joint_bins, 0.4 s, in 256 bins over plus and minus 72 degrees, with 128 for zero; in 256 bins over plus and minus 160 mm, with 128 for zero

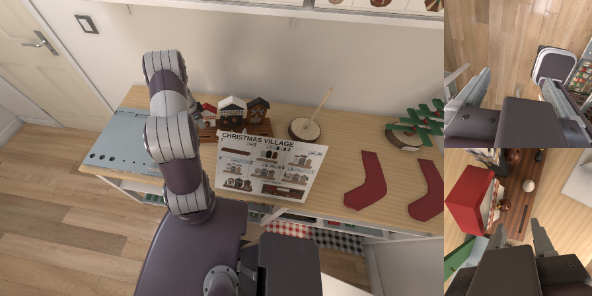R joints 69 24 42 81 -31 32 102, 154 -600 152, -22 -17 -96, -58 81 -1, 46. L joints 48 18 25 104 0 33 -48, 300 453 209, 0 0 -100, 0 -100 0, 94. Torso joints 753. Base. Head -80 59. Camera -47 -67 833, 9 -51 -86, -98 -17 0

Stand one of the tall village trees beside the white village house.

105 136 125 118 126 136 135 124 128 128 128 128 128 128 128 255 128 128 128 128 128 128
